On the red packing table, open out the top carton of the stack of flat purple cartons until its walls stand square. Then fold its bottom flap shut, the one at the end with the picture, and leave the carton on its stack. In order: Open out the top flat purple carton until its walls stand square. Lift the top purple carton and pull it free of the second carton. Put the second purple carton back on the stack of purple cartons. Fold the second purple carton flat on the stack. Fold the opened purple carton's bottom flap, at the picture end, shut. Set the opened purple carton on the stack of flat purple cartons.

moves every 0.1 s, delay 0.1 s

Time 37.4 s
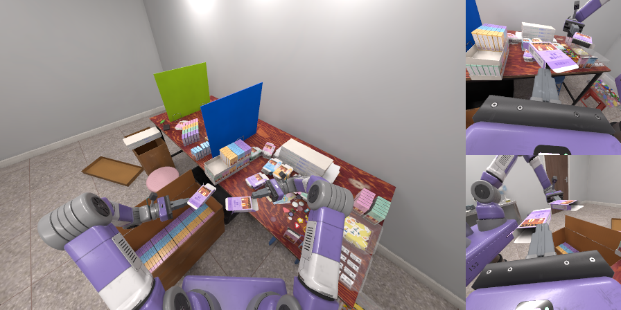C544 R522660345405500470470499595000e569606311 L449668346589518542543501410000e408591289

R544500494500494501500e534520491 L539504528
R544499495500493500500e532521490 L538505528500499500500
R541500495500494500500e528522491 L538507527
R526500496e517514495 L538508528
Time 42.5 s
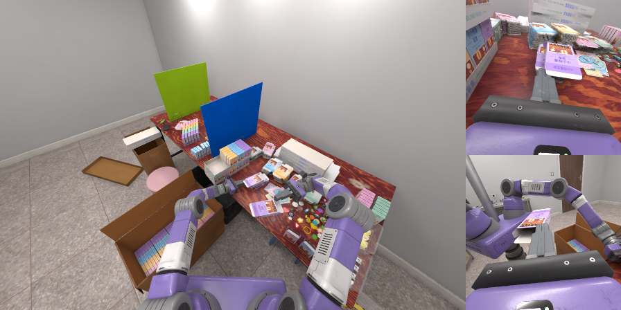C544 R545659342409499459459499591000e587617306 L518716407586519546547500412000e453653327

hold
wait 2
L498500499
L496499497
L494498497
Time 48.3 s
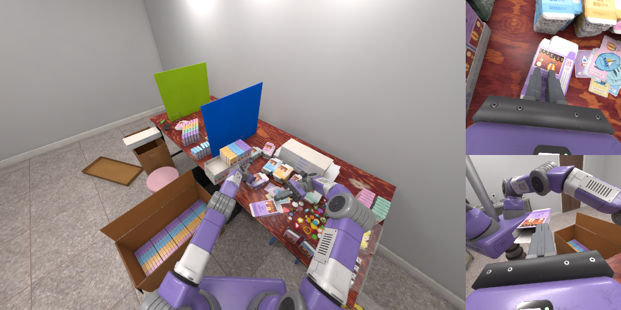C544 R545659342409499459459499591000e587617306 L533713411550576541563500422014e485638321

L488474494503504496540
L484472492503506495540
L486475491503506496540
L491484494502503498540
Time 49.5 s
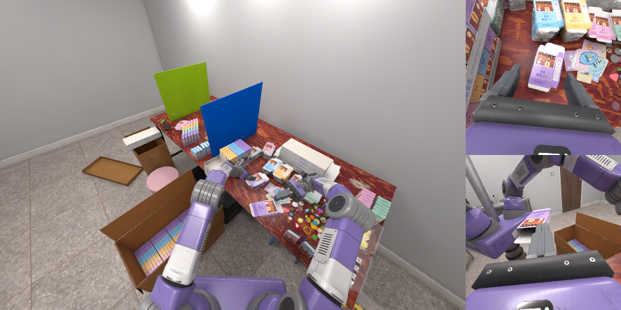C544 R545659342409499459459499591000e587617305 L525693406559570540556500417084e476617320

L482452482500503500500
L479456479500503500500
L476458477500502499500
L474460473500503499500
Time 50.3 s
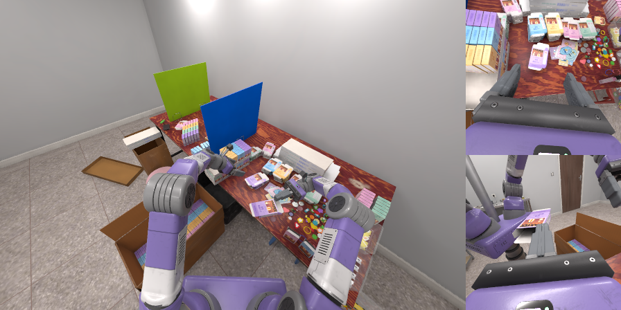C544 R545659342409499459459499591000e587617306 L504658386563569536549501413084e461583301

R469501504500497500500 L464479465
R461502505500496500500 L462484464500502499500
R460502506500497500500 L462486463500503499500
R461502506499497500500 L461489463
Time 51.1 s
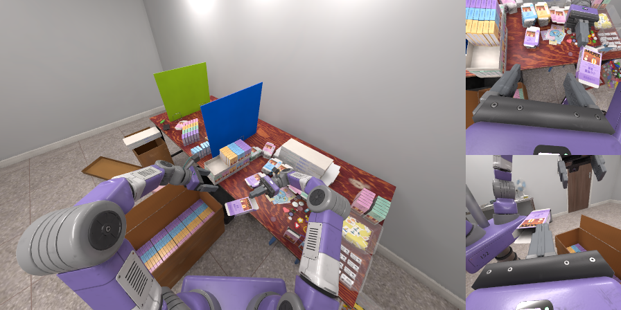C544 R516661347413499451451500587000e575618314 L472646355566567534544502410084e436568273

R461502506500497500500 L457499467499502500500
R461502506500497500500 L458501466500502500500
R461502505500497500500 L460502464500502500500
R461502505500497499500 L462503461500502500500
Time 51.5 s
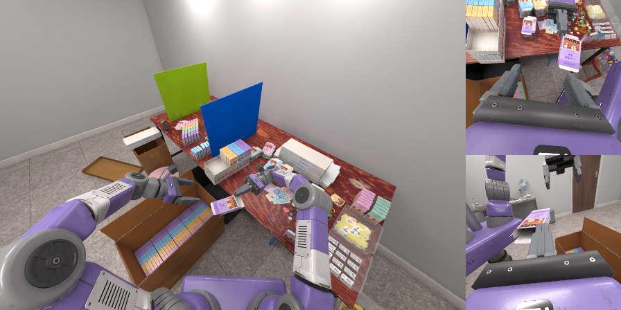C544 R499661349416499446446500584000e565622319 L455646340567567532542502409084e426567260

R462502506500497500500 L469505462
R461502506500497500500 L492510480
R463502505500497500500 L516513501
R472501502 L529515513
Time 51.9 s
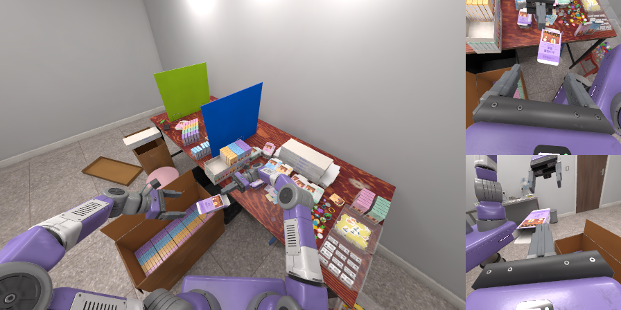C544 R480662352419500441441500581000e550629324 L449649330568567532540502409084e422568251

R482501497 L528515513
R491499496500500500500 L517509507
hold
hold
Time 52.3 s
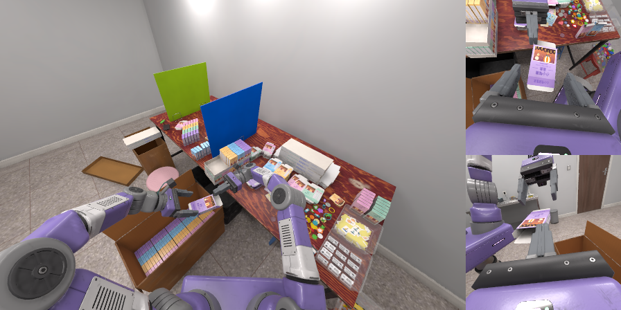C544 R475662351420500441441500580000e547629324 L456653333567567531540502408084e424567256

hold
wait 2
L506507503
L512515505
L516519507500500501500
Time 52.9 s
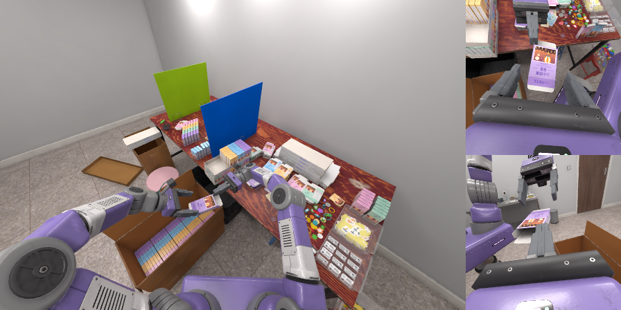C544 R475662351420500441441500580000e547629324 L457654334567567531540502409084e425567258

L514518506
L510513504e510500516
L507508503500499500500e508500511
L506506503
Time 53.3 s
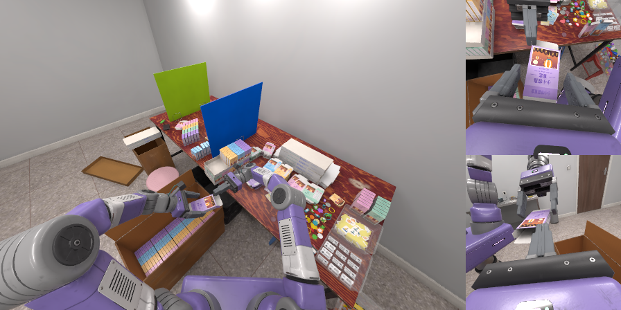C544 R475662351419500441441500581000e547629324 L462661336567567531540502409084e429568266

L505506502
hold
L501501501
hold
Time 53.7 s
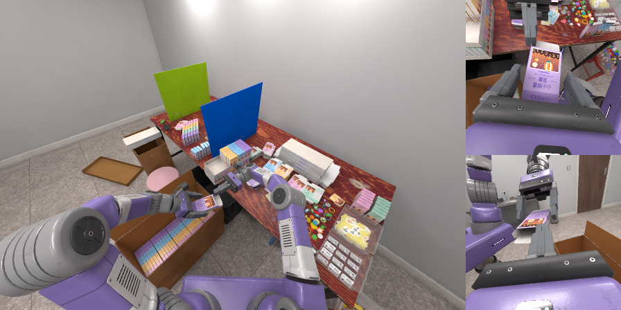C544 R475662351419500441441500581000e547629324 L465664337567567532541502409084e430568269

L500500500500500500476
hold
hold
hold
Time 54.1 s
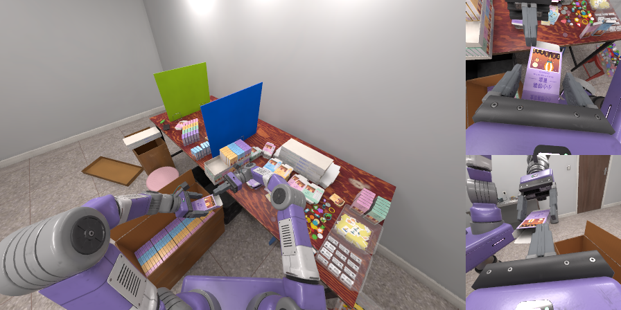C544 R475662351420500441441500580000e547629324 L465664337567567532541502409073e430568269

hold
L500500500500500500495
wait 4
R500500500500500500512
hold
hold
hold
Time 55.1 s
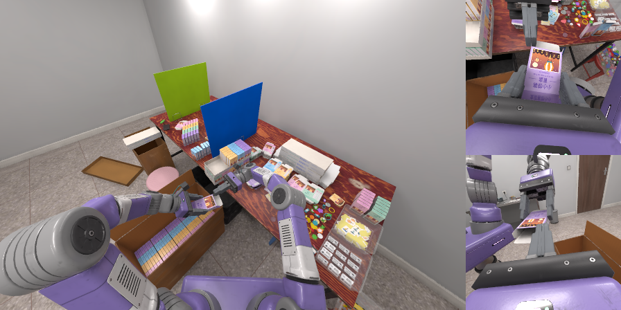C544 R475662351420500441441500580000e547629324 L465664337567567532541502409062e430568269

hold
hold
R502500502
R507500505
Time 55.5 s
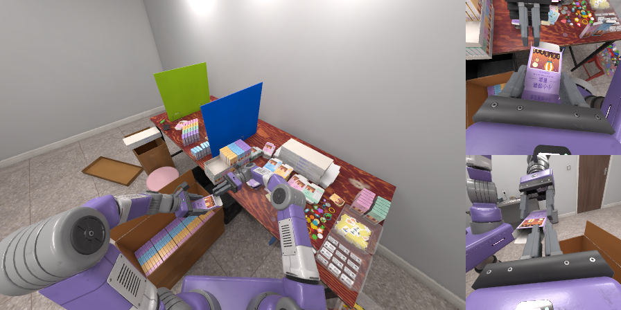C544 R475662351420500441441500580012e547629324 L465664337567568532541502409062e430568269

R511501506500503500500
R512502505500509501500
R513502503501514501500
R513502502502515500500
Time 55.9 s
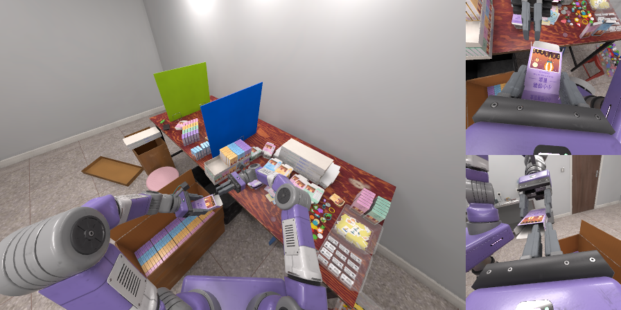C544 R480663353415499448448499585012e551628323 L465664337567567532541502409062e430568269

R512506499501511500500
R509513495500505500500
R507518491
R506519489
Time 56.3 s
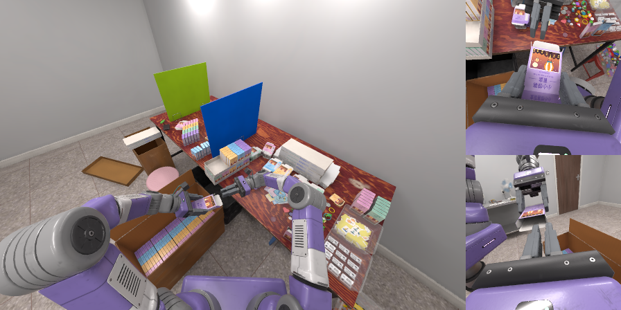C544 R484667352409500460460498591012e561622320 L465664337567567532541502409062e430568269

R503517488
R498513487
R494508488
R491502492501500500500
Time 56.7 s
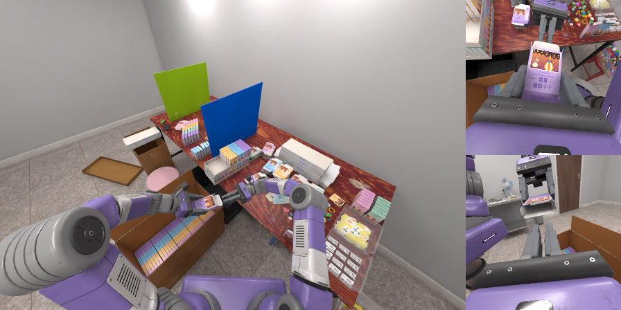C544 R484673347409500459459498591012e563624320 L465664337567568532541502409062e430568269

R490499495
R490498496500500500500
R493496497
R496493498
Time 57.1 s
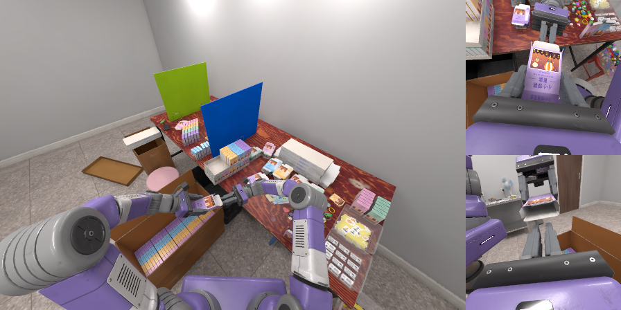C544 R480673344409500460460498591012e562623320 L465664337567567532541502409062e430568269

R498492499
R499492499
R499493499
R498493499
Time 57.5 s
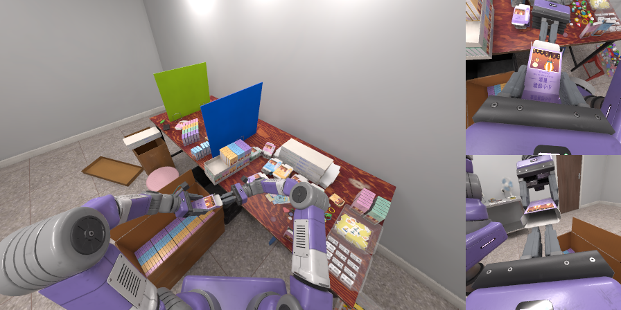C544 R480670344409500460460498591012e562621319 L465664337567567532541502409062e430568269

R496494499
R495495498
R495496498
R496498498
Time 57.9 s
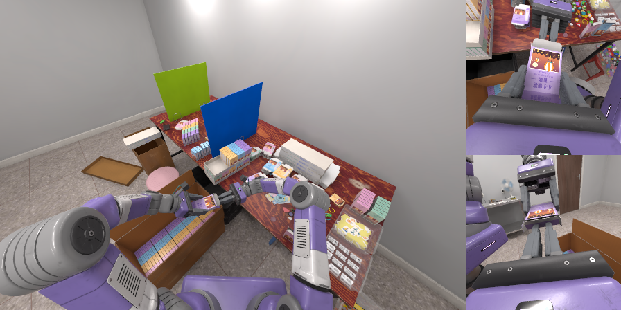C544 R478667343409500460460498591012e561619319 L465664337567567532541502409062e430568269

R496499498
R495500498
R496500498
R498500499
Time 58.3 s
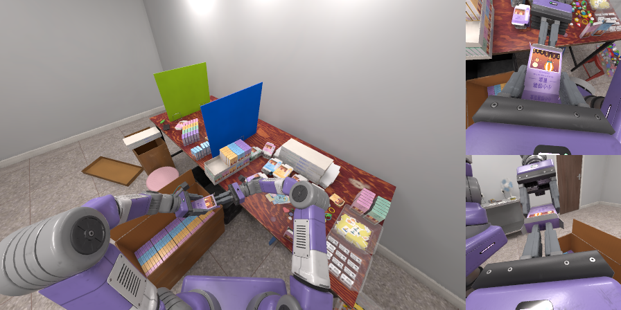C544 R476667342409500460460498591012e561618319 L464664337567568532541502409062e430568269

R501500500
R504500502
R507500503
R508500504
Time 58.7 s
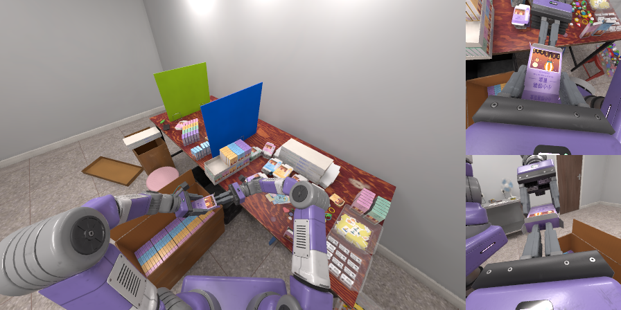C544 R477667343409500459460498591012e561618319 L465664337567567532541502409062e430568269

R511499505
R516498507
R520498508
R520498509
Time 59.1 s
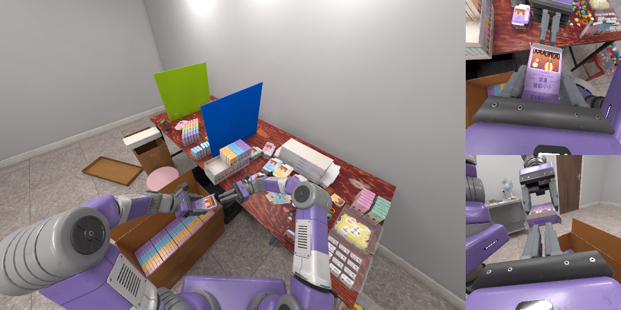C544 R483666345409500460460498591012e563618318 L465664337567567532541502409062e430568269

R516498507
hold
hold
hold
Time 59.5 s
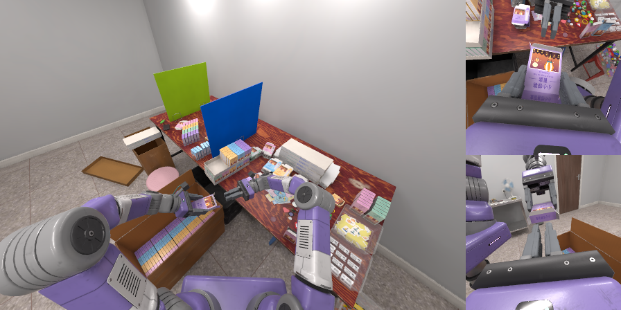C544 R488666348409500460460498591012e565619318 L465664337567567532541502409062e430568269

hold
R518497501500500499500 L491495496
R537494503501500497500 L486491496
R545492503501501496500 L502491511
R544492503501501496500 L524495531
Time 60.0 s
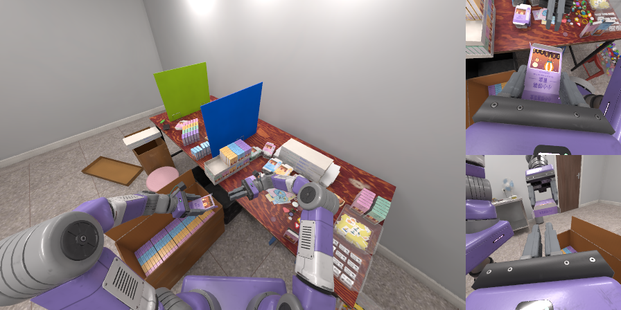C544 R496665348408502460460498592012e568617316 L462662336567567532541502409062e429568266

R545493504500500496500 L536499541500499500500
R544493504500500497500 L538501541
R543492502501500497500 L539502538
R541493502501500497500 L539503538500499500500
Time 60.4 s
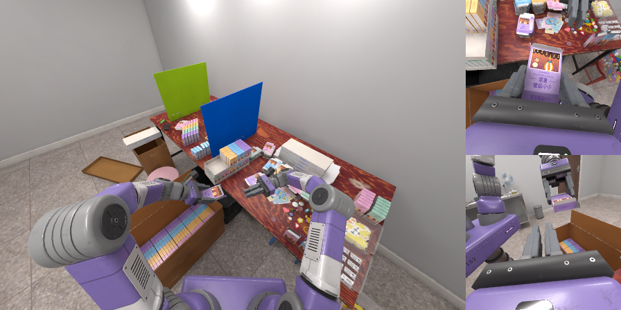C544 R514661349408507461461500592012e575614311 L474661350567568532542502409062e437569278

R526496502 L539506539500498499500
R508499501500500499500 L538508539500498499500
L537511539e531519531
L537513539500498500500
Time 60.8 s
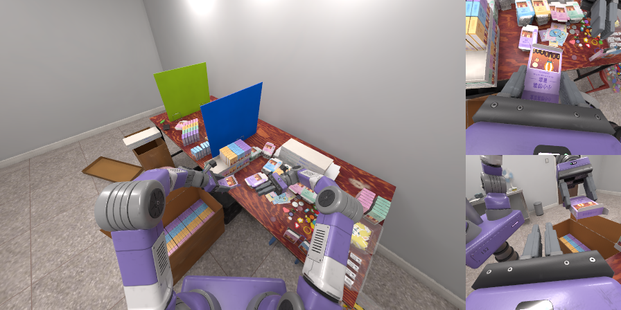C544 R526659350408511461461500592012e578613309 L490663367566567532543501410062e449575291

L536517539
L535519538
L533523537501498499500
L532526536
